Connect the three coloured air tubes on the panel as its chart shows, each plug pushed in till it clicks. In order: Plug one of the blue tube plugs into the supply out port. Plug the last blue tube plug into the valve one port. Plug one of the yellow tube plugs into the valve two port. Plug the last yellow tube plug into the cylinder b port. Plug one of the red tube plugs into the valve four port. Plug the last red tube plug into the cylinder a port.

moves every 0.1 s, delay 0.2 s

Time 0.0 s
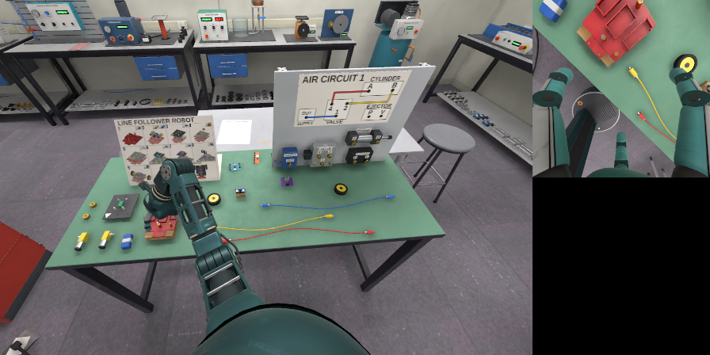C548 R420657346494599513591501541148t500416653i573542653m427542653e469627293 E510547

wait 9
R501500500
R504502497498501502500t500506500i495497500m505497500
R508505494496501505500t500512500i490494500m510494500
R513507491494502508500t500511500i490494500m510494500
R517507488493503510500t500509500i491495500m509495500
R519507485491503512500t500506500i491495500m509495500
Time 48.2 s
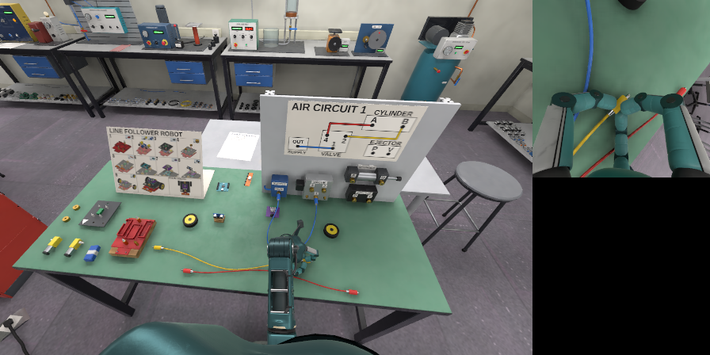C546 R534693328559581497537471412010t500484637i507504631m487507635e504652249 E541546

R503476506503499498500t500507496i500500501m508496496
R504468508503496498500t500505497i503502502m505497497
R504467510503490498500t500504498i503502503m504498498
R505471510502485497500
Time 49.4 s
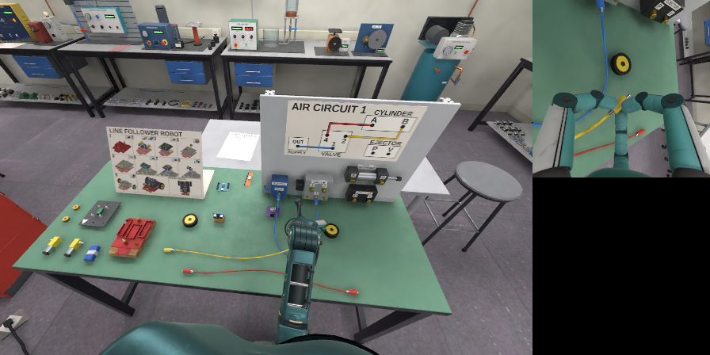C546 R541667342559573534572470438010t500485637i508505633m487508637e507651254 E541546

R513499522500481497500t500504497i501500500m505497496
R513499522500481497500i499500499m506497495
R512500522500481497500t500505497i498499499m507496495
R511501523501480497500
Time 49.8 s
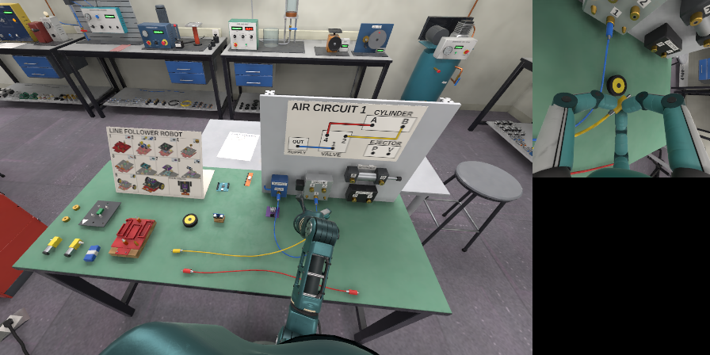C546 R547666351552571548585466459011t500485637i509505633m487508637e512649260 E541546

R510502523501480498500
R510502523500481498500
R509503523500481498500i500500501
R508503523501481498500
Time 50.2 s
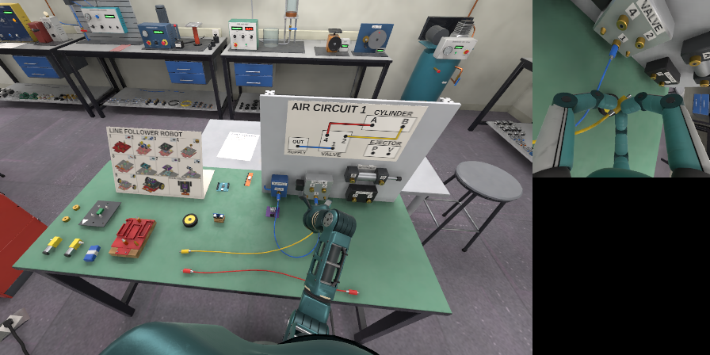C546 R551666361539568562591463484010t500485637i507504633m487508637e518646266 E541546

R507504523501481499500
R507504523501481500500
R505504522501483500500
R504504520501487500500t500506496i499500500m509495494
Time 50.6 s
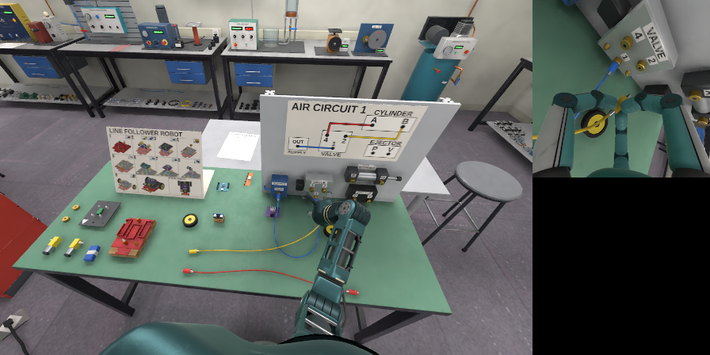C546 R554668371522567571592461509010t500485637i507504633m487508637e525641275 E541546

R503504516500492500500i500501500m508496494
R502502513499496501500m507496495
R501501507
Ri501501501
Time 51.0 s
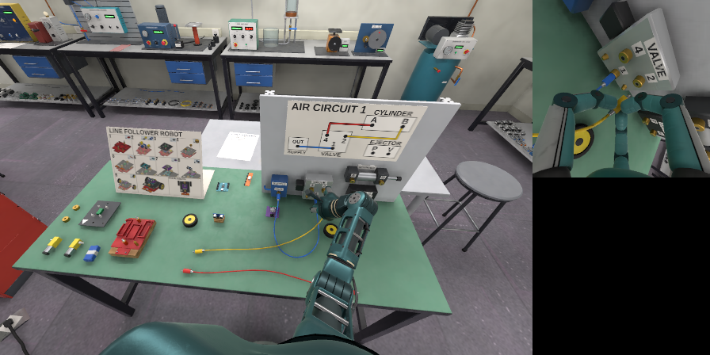C546 R555670379510566574589461523010t500485637i507504633m487508637e531634283 E541546

Rt500504497i503502502m505497496
Ri502502502m506496496
R500500500t500505496i499500500m507496494
R500501504m507496495
R501502507
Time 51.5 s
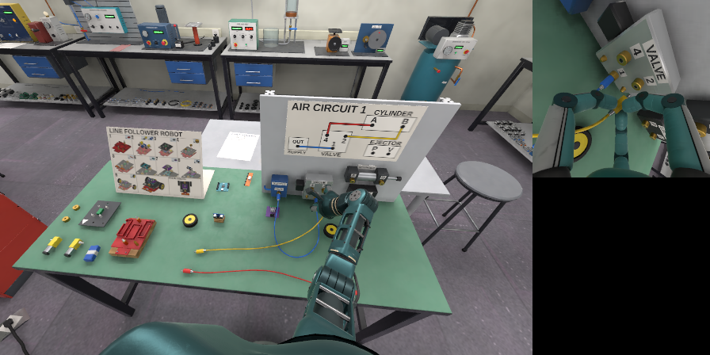C546 R555670380509567574589462524011t500485637i509505634m487508637e532632285 E541546

R502501509t500505497i498500499
R502501509
R501501508
R500500507
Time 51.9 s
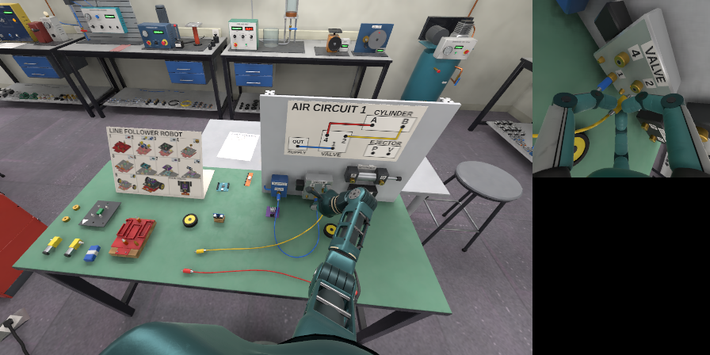C546 R556670382509567574589462524010t500485637i508505633m487508636e533630287 E541546

R501500506
R501499506
R500496505i500501501
R500493505
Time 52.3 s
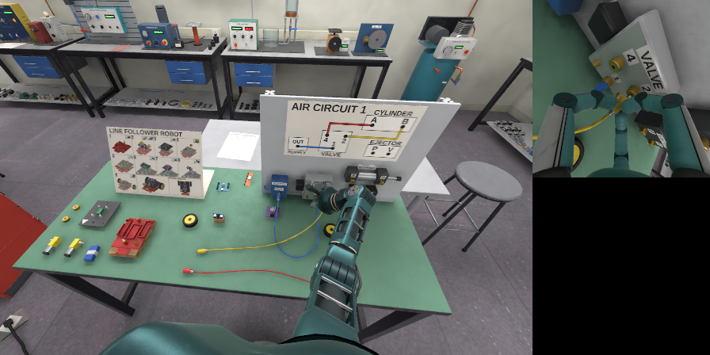C546 R556671385509567574589462524010t500485637i508505633m487508636e534628290 E541546

R500493505t500506496i499501501m509495494
R500496505t500507496i497499498m509494493
Rm510494493
hold
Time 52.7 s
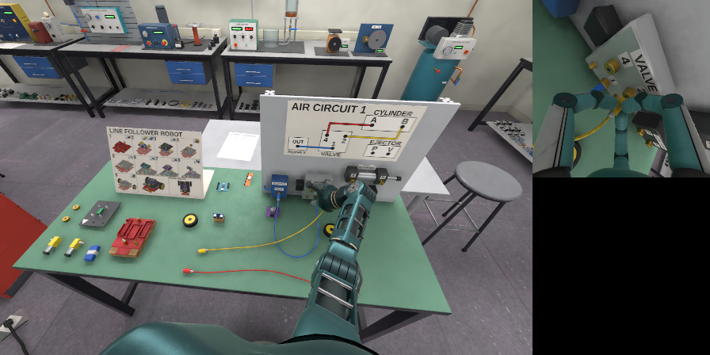C546 R556669387509567573589462524010t500485636i508505634m487508636e534626291 E541546

hold
R500498502t500511493i494497496m515491488
R500498501t500515489i489494491m521488481
Rt500516488m521488480
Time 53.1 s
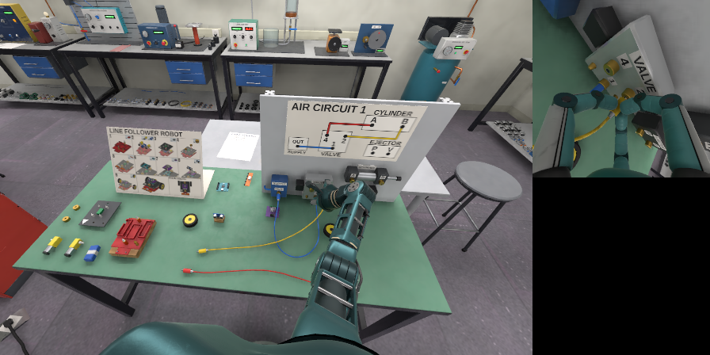C546 R556669387509567573589462524009t500485636i506504632m487508636e534626292 E541546

Ri492495494
Ri496498500m522487479
Rt500516487i499500503m522487478
R501497503
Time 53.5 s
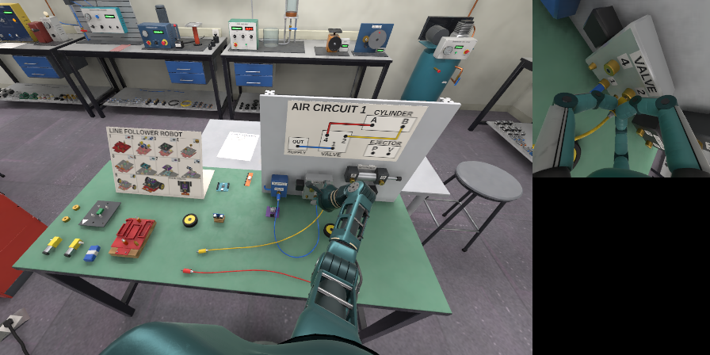C546 R556669387509567573589462524004t500485637i501500626m487508637e534626291 E541546

R501497504i500500504m522486477
R501497506501500499500
R501497507t500517486i501501506m522486477
Ri501501506m522486476
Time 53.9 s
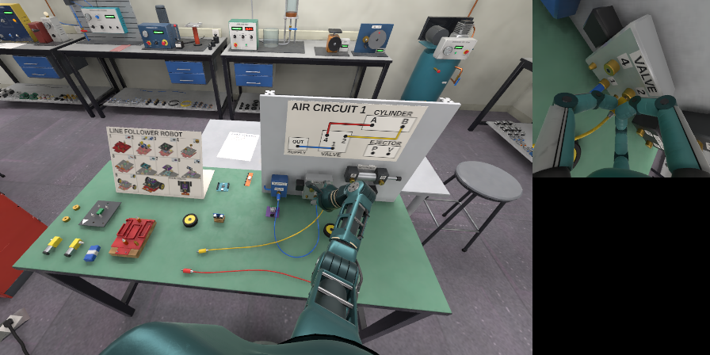C546 R556669387509568573589462524004t500485637i501500626m487508637e534626292 E541546

Ri502502507m521485476
Rt499517485i502502507m521485476
Rt499517485i503503508m521485476
Rt499517485i503503508m521485475
